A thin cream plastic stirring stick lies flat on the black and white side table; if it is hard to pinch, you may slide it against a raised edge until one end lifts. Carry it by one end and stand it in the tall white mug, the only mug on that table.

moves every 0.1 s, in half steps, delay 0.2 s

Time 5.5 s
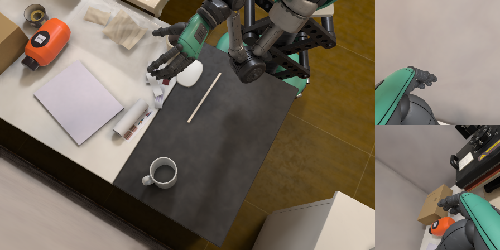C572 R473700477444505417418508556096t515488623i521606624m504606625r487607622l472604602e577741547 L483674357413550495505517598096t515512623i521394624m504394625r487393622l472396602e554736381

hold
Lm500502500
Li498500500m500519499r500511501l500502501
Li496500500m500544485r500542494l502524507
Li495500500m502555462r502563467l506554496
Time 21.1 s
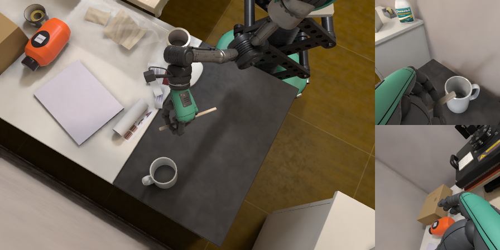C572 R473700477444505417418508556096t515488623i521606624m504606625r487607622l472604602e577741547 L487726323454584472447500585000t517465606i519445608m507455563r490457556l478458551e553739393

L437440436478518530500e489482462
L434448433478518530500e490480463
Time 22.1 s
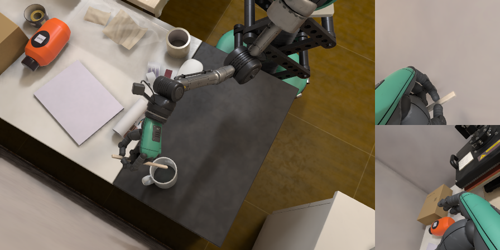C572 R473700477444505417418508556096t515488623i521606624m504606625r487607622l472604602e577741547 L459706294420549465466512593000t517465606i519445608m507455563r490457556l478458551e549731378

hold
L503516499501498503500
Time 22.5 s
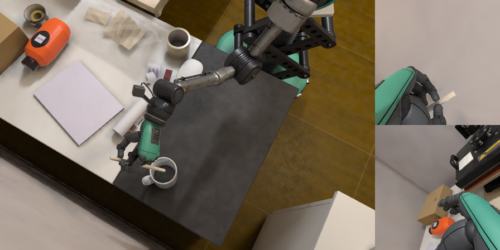C572 R473700477444505417418508556096t515488623i521606624m504606625r487607622l472604602e577741547 L459706294420548465467512594000t517465606i519445608m507455563r490457556l478458551e549731378

L513568499502500505500
L515580500e536528516
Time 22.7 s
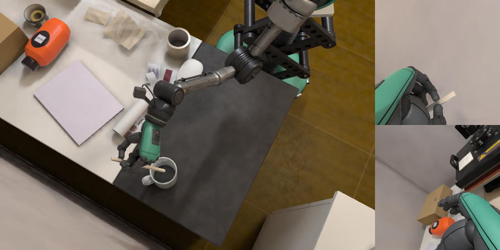C572 R473700477444505417418509556096t515488623i521606624m504606625r487607622l472604602e577741547 L460710294419547465466511593000t517465606i519445608m507455563r490457556l478458551e551734380

L517586501e536526516
L517582501e534524517
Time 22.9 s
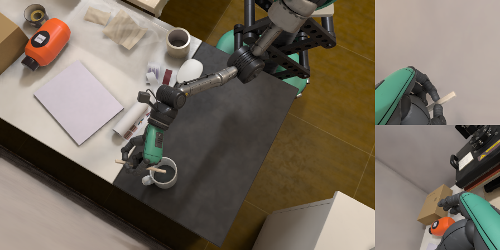C572 R473700477444505417418508556096t515488623i521606624m504606625r487607622l472604602e577741547 L461715294418546465466510593000t517465606i519445608m507455563r490457556l478458551e553735381

L516572503e528518517
L514558502
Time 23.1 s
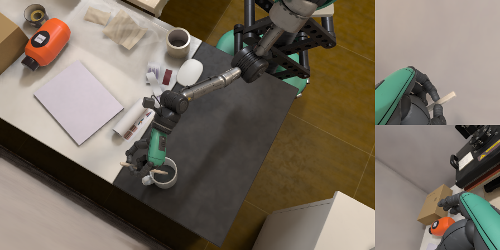C572 R473700477444505417418509556096t515488623i521606624m504606625r487607622l472604602e577741547 L462724294418546465466510593000t517465606i519445608m507455563r490457556l478458551e557738382

L511546500
L508532501
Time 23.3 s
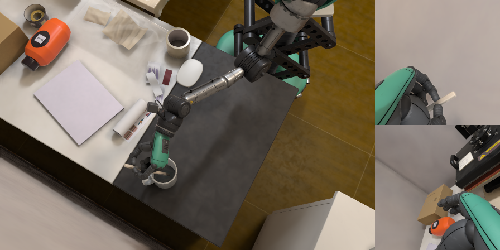C572 R473700477444505417418508556096t515488623i521606624m504606625r487607622l472604602e577741547 L464732294418545465466510593000t517465606i519445608m507455563r490457556l478458551e560740384

L504520500
hold
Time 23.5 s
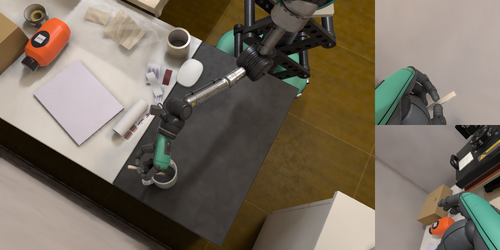C572 R473700477444505417418508556096t515488623i521606624m504606625r487607622l472604602e577741547 L465738294418545465466510593000t517465606i519445608m507455563r490457556l478458551e562742386

L502504501
L502500501
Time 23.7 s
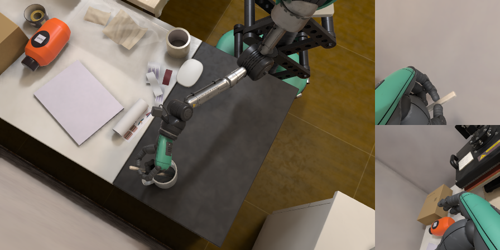C572 R473700477444505417418508556096t515488623i521606624m504606625r487607622l472604602e577741547 L466740294418545465466510593000t517465606i519445608m507455563r490457556l478458551e562742386

hold
Lt502487493i503512491
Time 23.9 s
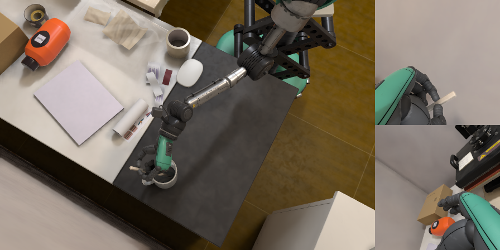C572 R473700477444505417418508556096t515488623i521606624m504606625r487607622l472604602e577741547 L466740295418545465466510593000t517465606i519445608m507455563r490457556l478458551e562742386

Lt501496498i501505498
Lt500501500i500499500
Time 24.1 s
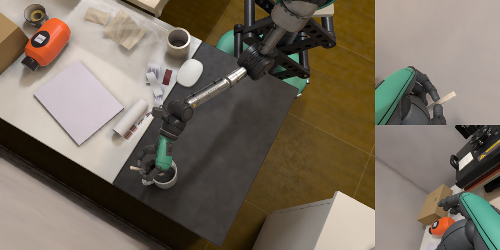C572 R473700477444505417418508556096t515488623i521606624m504606625r487607622l472604602e577741547 L466740295418545465466510593000t517465606i519445608m507455563r490457556l478458551e562742386

Lt500501500
Lt500502500i500497500
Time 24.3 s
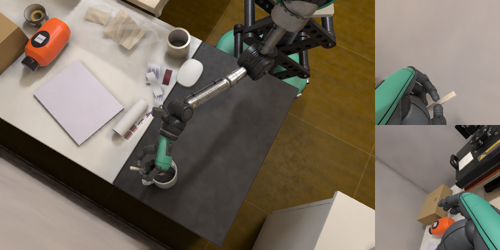C572 R473700477444505417418508556096t515488623i521606624m504606625r487607622l472604602e577741547 L466740295418545465466510593000t517465606i519445608m507455563r490457556l478458551e562742386

Lt500503501i500497500
Lt500506501i499493499m500500502r500501502l500501501
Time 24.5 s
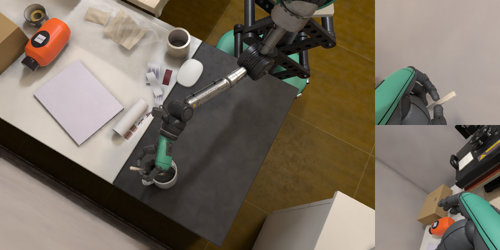C572 R473700477444505417418508556096t515488623i521606624m504606625r487607622l472604602e577741547 L466740295418545465466510593001t517466606i519444608m507455563r490457556l478458551e562742386

Lt500506500i499492500m500501506r500503503
Lt500503500i499494500r500502506l500501504
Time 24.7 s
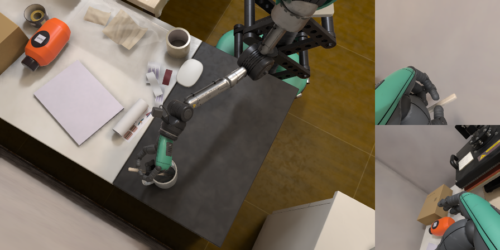C572 R473700477444505417418508556096t515488623i521606624m504606625r487607622l472604602e577741547 L466740295418546465466510593006t517469607i518440608m507455563r490458556l478458551e562742386

Lt500500499m499500506r500501504l501501503
L502498501t500502500i499497500m499500506r500500503l501501506
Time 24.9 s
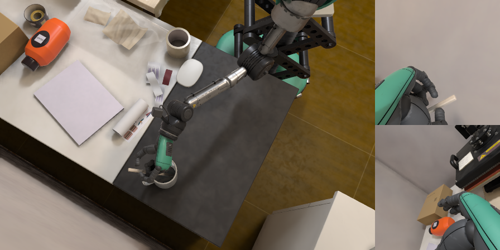C572 R473700477444505417418508556096t515488623i521606624m504606625r487607622l472604602e577741547 L466740295418545465466510593011t517472607i518436608m507456567r490460558l478459552e562742386

L507494503t500508501i499492500r500500502
L516486507t499510501i499489500r500500502l500501504
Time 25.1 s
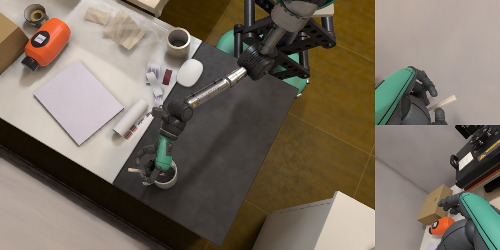C572 R473700477444505417418508556096t515488623i521606624m504606625r487607622l472604602e577741547 L466740295418545465466510593012t517472607i517434608m506456571r490460561l479460555e562742386

L527474512t498509501r500500502l500500502
L534460513t499504499r500500502
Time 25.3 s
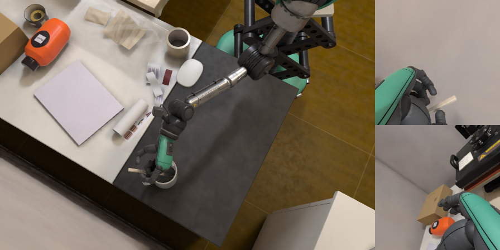C572 R473700477444505417418508556096t515488623i521606624m504606625r487607622l472604602e577741547 L467739295418546465466510593022t517479608i517427608m506456574r490460563l479461558e563742387

L537442515r500500502
L536430516r500500502e518504490
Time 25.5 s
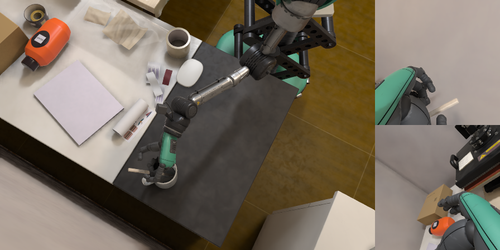C572 R473700477444505417418508556096t515488623i521606624m504606625r487607622l472604602e577741547 L471735297418546465466510593028t516483608i516423608m506456574r490460564l478461559e566743387

L533422515e511500485
L526422511e501496483
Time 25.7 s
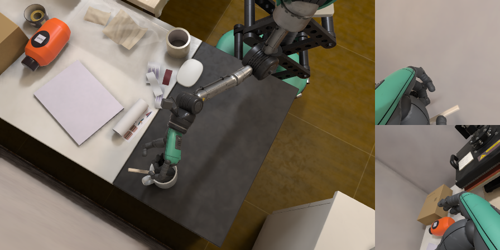C572 R473700477444505417418508556096t515488623i521606624m504606625r487607622l472604602e577741547 L473730298418545465466510593028t516483607i516423608m506456574r490460565l478461559e567744388

L519432506e493492486
L513452506e494494489
